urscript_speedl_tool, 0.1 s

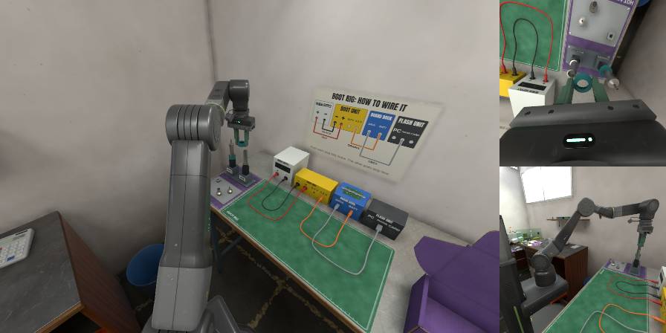R -36 379 746, 0 100 0, -91 0 42, 34. Base. Head -36 34. Camera 587, 0 56 83, 100 0 0

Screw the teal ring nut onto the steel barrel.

speedl(in_tool([0.032, -0.062, 0.014, 0.00, 0.00, 0.00]), a=5)
rq_move(188)
set_base([0.000, 0.000, 0.00])
set_head([0.00, 0.00])
